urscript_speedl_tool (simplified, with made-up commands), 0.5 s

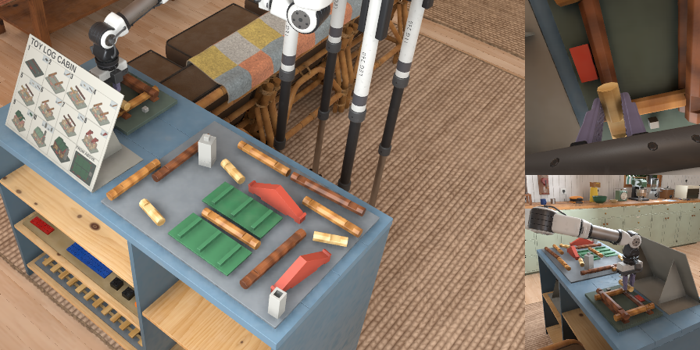R -406 1295 1650, 2 100 -1, 63 -1 77, 25. Base. Camera 1360, 3 70 71, 100 -5 0

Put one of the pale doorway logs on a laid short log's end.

speedl(in_tool([-0.003, -0.003, 0.024, 0.00, 0.00, 0.00]), a=5)
rq_move(255)
set_base([0.000, 0.000, 0.000])
